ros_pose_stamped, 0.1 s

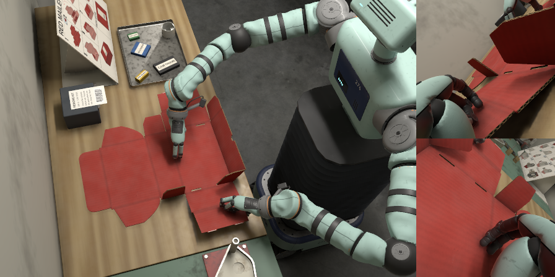R 619 -44 14, 1 0 -100, 34 94 0, 48, tips 11 8 104, 18 69 105, 4 68 105. L 522 207 20, 33 -15 -93, -84 39 -37, 28, tips 13 -11 90, 13 -68 91, 5 -36 62. Base. Camera 798 652 1216, -20 -50 -85, -96 28 6
right_pose: {position: {x: 0.6192, y: -0.0438, z: 0.0142}, orientation: {x: 0.171, y: 0.985, z: 0.000, w: 0.004}}
right_gripper: {position: 0.0480}
right_thumb: {thumb_x: 0.0108, thumb_y: 0.0079, thumb_z: 0.1039}
right_index: {index_x: 0.0184, index_y: 0.0691, index_z: 0.1047}
right_middle: {middle_x: 0.0036, middle_y: 0.0680, middle_z: 0.1046}
left_pose: {position: {x: 0.5224, y: 0.2073, z: 0.0198}, orientation: {x: -0.529, y: 0.828, z: -0.157, w: 0.100}}
left_gripper: {position: 0.0284}
left_thumb: {thumb_x: 0.0130, thumb_y: -0.0110, thumb_z: 0.0904}
left_index: {index_x: 0.0130, index_y: -0.0677, index_z: 0.0914}
left_middle: {middle_x: 0.0052, middle_y: -0.0363, middle_z: 0.0625}
base: {forward: 0.0000, left: 0.0000, turn_left: 0.000}

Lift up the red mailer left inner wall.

right_pose: {position: {x: 0.6194, y: -0.0464, z: -0.0014}, orientation: {x: 0.173, y: 0.985, z: -0.003, w: 0.002}}
right_gripper: {position: 0.0472}
right_thumb: {thumb_x: 0.0129, thumb_y: 0.0101, thumb_z: 0.1044}
right_index: {index_x: 0.0179, index_y: 0.0700, index_z: 0.1053}
right_middle: {middle_x: 0.0033, middle_y: 0.0686, middle_z: 0.1055}
left_pose: {position: {x: 0.5248, y: 0.1921, z: 0.0509}, orientation: {x: -0.520, y: 0.837, z: -0.143, w: 0.090}}
left_gripper: {position: 0.0280}
left_thumb: {thumb_x: 0.0128, thumb_y: -0.0115, thumb_z: 0.0903}
left_index: {index_x: 0.0134, index_y: -0.0674, index_z: 0.0916}
